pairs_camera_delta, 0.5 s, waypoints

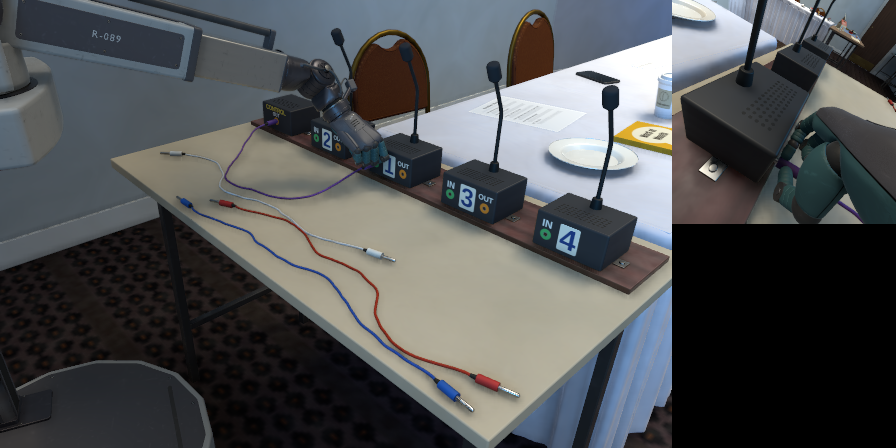R 80 -129 1285, 18 76 62, 70 34 -63, 0, tips 13 37 105, 20 57 104, 7 33 70, -7 29 64, -17 31 57. Base. Camera 549, -1 -87 -49

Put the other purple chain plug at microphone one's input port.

position x=-2 y=+0 z=+0 rotation rx=+0.0 ry=+0.2 rz=+0.3 thumb thumb_x=-1 thumb_y=-5 thumb_z=+0 index index_x=-2 index_y=+4 index_z=+1 middle middle_x=+0 middle_y=+0 middle_z=+0 ring ring_x=+0 ring_y=+0 ring_z=+0 little little_x=+1 little_y=+0 little_z=+1 | base forward=+0 left=+1 turn_left=+0.0
